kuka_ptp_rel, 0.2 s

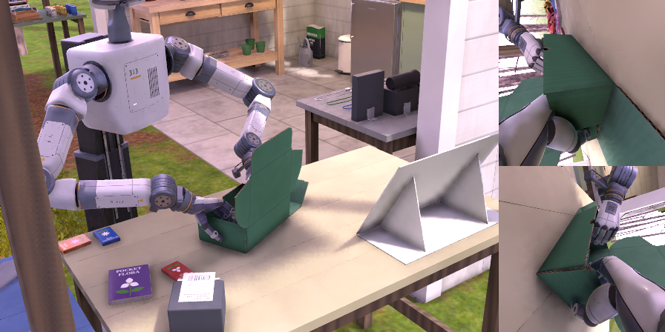R joints 26 53 -46 106 74 -36 -68, 533 -183 38, 55 6 -83, 6 99 11, 30, tips 15 27 123, 21 73 125, 4 72 125, -12 68 122, -28 70 109. L joints 51 39 -86 105 4 -29 -6, 561 36 34, 80 0 -60, 0 100 0, 0, tips 15 -36 124, 20 -50 125, 5 -50 124, -12 -49 121, -28 -49 109. Torso joints 714. Base. Camera 1417 -1355 880, -51 76 -40, 84 54 -5

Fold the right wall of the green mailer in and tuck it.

R: PTP_REL {A1 -1.02, A2 -0.37, A3 -0.44, A4 -0.76, A5 -0.87, A6 1.78, A7 -0.93}
R: GRIP(12.4)
R: SET_thumb({thumb_x 0.1, thumb_y 2.9, thumb_z -0.4})
R: SET_index({index_x -0.9, index_y -3.0, index_z 0.1})
R: SET_middle({middle_x 0.0, middle_y -1.1, middle_z 0.0})
R: SET_ring({ring_x 0.0, ring_y -1.0, ring_z 0.0})
R: SET_little({little_x 0.0, little_y -1.1, little_z 0.0})
L: PTP_REL {A1 -0.02, A2 -0.03, A3 0.00, A4 -0.08, A5 -0.01, A6 0.06, A7 0.00}
